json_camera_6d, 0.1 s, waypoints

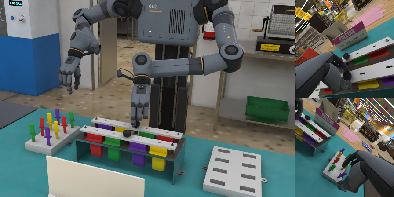R -326 -43 1315, -4 94 35, -34 31 -89, 27, tips 16 16 124, 26 76 125, 6 43 74, -13 40 66. L -42 84 1124, -4 94 34, -2 -34 94, 18, tips 16 -20 123, 25 -65 123, 6 -44 75, -13 -41 66. Base. Camera 622, 4 -94 -35
{"right": {"position": [-0.326, -0.043, 1.315], "rotation": [0.939, 0.150, -0.308, -0.341, 0.314, -0.886], "gripper": 0.027, "thumb": [0.016, 0.016, 0.124], "index": [0.026, 0.076, 0.125], "middle": [0.006, 0.043, 0.074], "ring": [-0.013, 0.040, 0.066]}, "left": {"position": [-0.042, 0.084, 1.124], "rotation": [-0.999, -0.029, -0.031, -0.019, -0.344, 0.939], "gripper": 0.018, "thumb": [0.016, -0.020, 0.123], "index": [0.025, -0.065, 0.123], "middle": [0.006, -0.044, 0.075], "ring": [-0.013, -0.041, 0.066]}, "base": [0.000, 0.000, 0.000]}

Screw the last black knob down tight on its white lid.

{"right": {"position": [-0.326, -0.043, 1.313], "rotation": [0.941, 0.149, -0.305, -0.337, 0.314, -0.887], "gripper": 0.027, "thumb": [0.017, 0.016, 0.124], "index": [0.026, 0.076, 0.125], "middle": [0.006, 0.043, 0.075], "ring": [-0.013, 0.040, 0.066]}, "left": {"position": [-0.040, 0.084, 1.124], "rotation": [-0.999, -0.028, -0.026, -0.015, -0.350, 0.936], "gripper": 0.019, "thumb": [0.017, -0.021, 0.123], "index": [0.025, -0.069, 0.125], "middle": [0.006, -0.044, 0.075], "ring": [-0.013, -0.041, 0.066]}, "base": [0.000, 0.000, 0.000]}
